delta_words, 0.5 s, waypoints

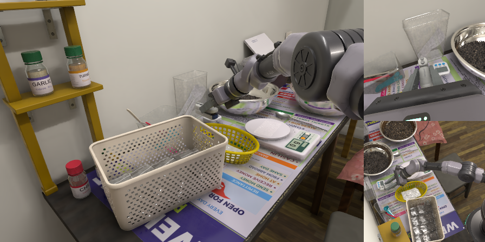R 71 344 810, -48 63 61, 79 0 62, 32. Camera 433, -3 44 90, 100 6 0

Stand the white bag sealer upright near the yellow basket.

R right 46 up 51 near 75 ccw 18 close 6
